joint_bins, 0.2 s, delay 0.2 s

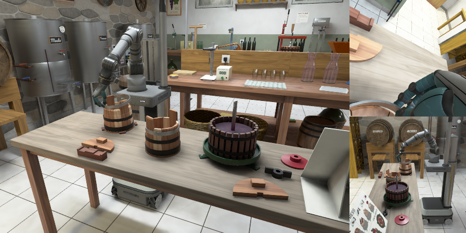R joints -43 29 -34 99 -6 45 53, 505 73 149, -25 9 -97, 77 -58 -25, 0, tips 13 35 104, 23 42 104, 4 45 105. Torso joints 539. Base. Camera 1387 861 514, -86 -37 -36, -39 92 0

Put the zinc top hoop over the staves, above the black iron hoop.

128 128 128 128 128 128 128 0 128 128 128 128 128 128 128 128 128 128 128 128 128
